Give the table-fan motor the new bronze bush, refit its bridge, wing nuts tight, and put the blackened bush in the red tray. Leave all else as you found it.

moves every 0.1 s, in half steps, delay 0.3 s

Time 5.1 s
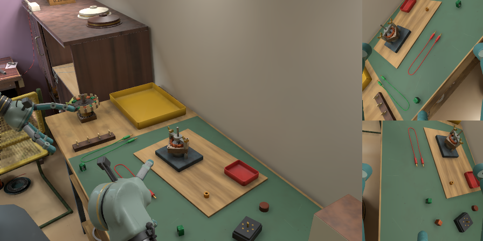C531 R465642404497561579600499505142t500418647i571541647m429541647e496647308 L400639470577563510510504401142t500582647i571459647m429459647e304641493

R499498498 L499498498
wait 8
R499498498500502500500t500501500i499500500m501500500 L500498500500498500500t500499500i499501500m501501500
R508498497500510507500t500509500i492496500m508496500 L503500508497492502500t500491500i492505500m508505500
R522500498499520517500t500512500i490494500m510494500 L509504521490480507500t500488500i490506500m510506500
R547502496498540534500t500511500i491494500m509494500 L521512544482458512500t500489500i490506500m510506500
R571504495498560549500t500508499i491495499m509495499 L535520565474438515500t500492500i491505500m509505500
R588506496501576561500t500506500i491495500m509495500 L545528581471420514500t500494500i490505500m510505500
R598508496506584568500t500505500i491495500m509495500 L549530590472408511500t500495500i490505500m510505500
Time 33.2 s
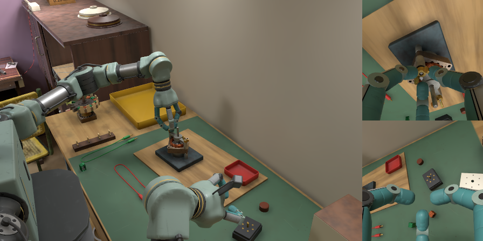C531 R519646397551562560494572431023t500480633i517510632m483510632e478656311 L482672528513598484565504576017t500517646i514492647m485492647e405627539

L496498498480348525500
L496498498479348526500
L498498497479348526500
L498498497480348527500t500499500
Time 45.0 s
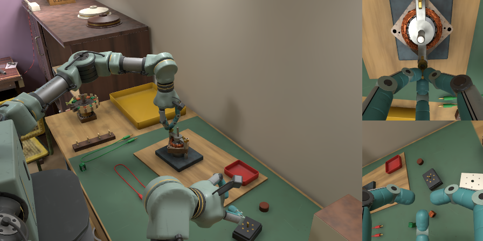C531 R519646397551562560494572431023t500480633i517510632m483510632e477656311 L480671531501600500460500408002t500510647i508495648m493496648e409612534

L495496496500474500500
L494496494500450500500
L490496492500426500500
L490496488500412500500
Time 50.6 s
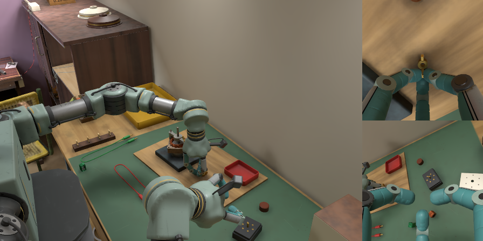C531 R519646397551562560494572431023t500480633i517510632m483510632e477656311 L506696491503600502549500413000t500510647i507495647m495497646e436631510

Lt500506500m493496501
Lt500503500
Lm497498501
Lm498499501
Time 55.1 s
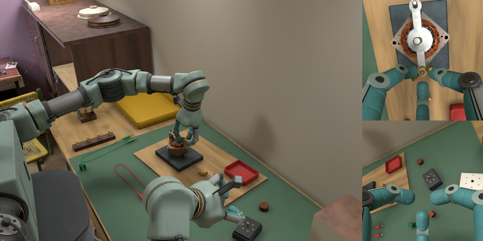C531 R519646397551562560494572431023t500480633i517510632m483510632e478656311 L497674509487598516537489592017t500517647i515492648m486492647e435620511

L498496511519352474500e504504495
L495496510519354474500e503502498
L492496510517354475500e498504501
L491494508518360476500e502510499
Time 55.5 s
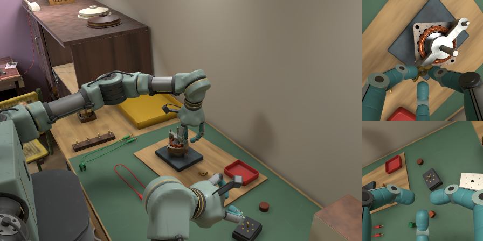C531 R519646397551562560494572431023t500480633i517510632m483510632e478656311 L498674510487598517455479587017t500517647i514492647m486492647e436622510

L492488505515378479500t500499500i497500499e502500499
L492480503514406484500e501490494
L494470499506448491500
L500464496501488497500t500499499
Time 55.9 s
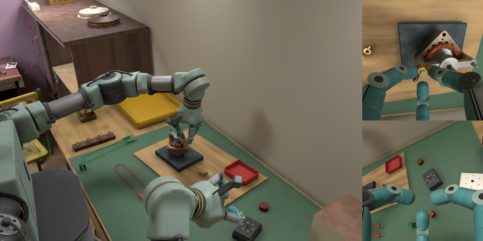C531 R519646397551562560494572431023t500480633i517510632m483510632e478656311 L498673512487598517405483525017t500517647i514492647m486492647e435622511

L500470496498508501500t500499499
Li501500500
hold
hold
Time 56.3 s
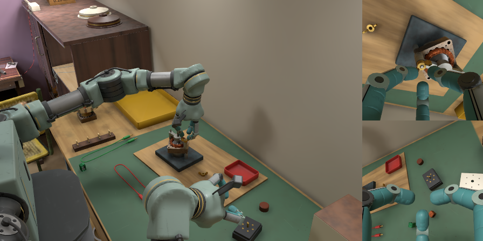C531 R519646397551562560494572431023t500480633i517510632m483510632e478656311 L497669511487598516401488496015t500516647i512492646m486492647e435619511

hold
hold
L497498499496534505500
L497498499490568511500
L496498498486606519500
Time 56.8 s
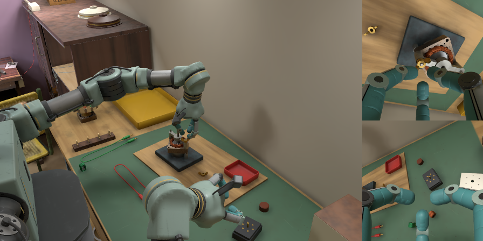C531 R519646397551562560494572431023t500480633i517510632m483510632e478656311 L498668511487598517401487500016t500516646i514492646m486492647e435618510

L494498499484628522500
L494498499482642524500
L494498499482646524500
L494498499480648525500
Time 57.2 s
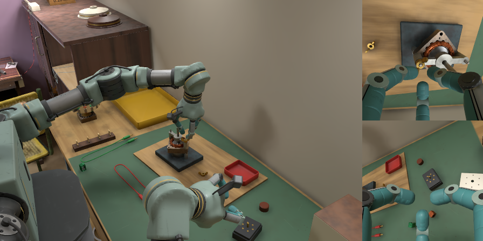C531 R519646397551562560494572431023t500480633i517510632m483510632e478656311 L498668511487598516409482538016t500516646i514492646m486492647e435617510

L494496499480648525500
L496496498480650525500
L496498498480648525500
L494498499480648525500
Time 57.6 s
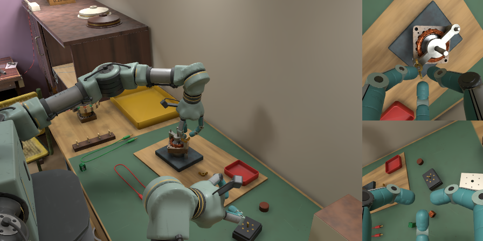C531 R519646397551562560494572431023t500480633i517510632m483510632e478656311 L497668511487598517479481596016t500516646i514492646m486492647e434613509

L494498499480648525500
L494498499480650525500
L494498499480650525500e505498492
L494498499482650524500
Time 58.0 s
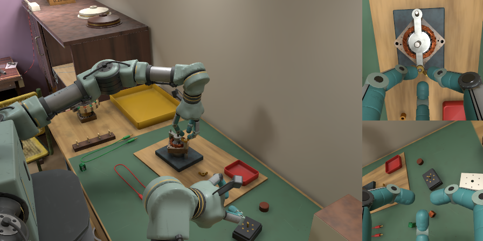C531 R519646397551562560494572431023t500480633i517510632m483510632e478656311 L497668510487598516551492586016t500516646i514492646m486492647e434611509

L494498499480648525500
L496498500480648525500
L494498499480648525500
L496498498482650524500
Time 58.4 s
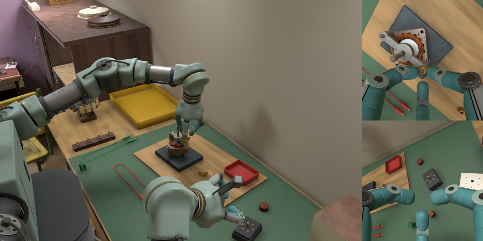C531 R519646397551562560494572431023t500480633i517510632m483510632e478656311 L497668510487598516598509519016t500516646i514492646m486492647e434609508

L496498498482650524500
L496498498480650525500
L494500499482642524500
L494514502486612519500
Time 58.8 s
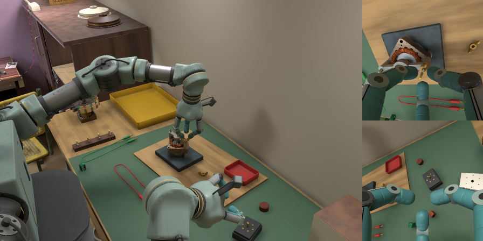C531 R519646397551562560494572431023t500480633i517510632m483510632e478656311 L497668510487598516577520440016t500516646i514492646m486492647e434607508

L492526505
L492528505500496500500
L493520504508432490500
L494510502514386481500i501501501
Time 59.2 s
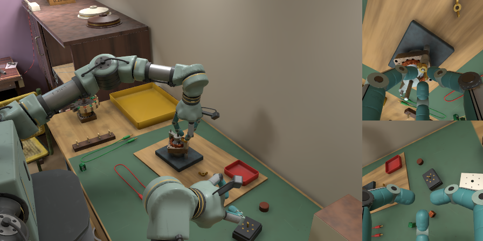C531 R519646397551562560494572431023t500480633i517510632m483510632e478656311 L497669509488598517513518403016t500516646i514492646m486492647e433606507

L496504500518362476500e505522504
L496500498519354474500
L497498499519350474500m498503500
L497498499519350474500m498504500
